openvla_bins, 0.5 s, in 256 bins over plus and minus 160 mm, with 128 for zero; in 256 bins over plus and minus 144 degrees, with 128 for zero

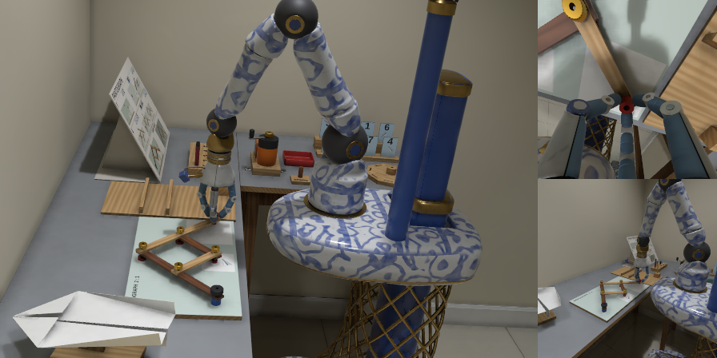R -140 90 1768, -10 91 40, 7 -40 92, 20, tips 0 -19 146, 15 9 147, -16 8 146. Base. Camera 862, 10 -91 -40

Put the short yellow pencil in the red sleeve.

128 128 128 128 128 128 59 128 124 128 132 131 128 124 131 128 128 128 128
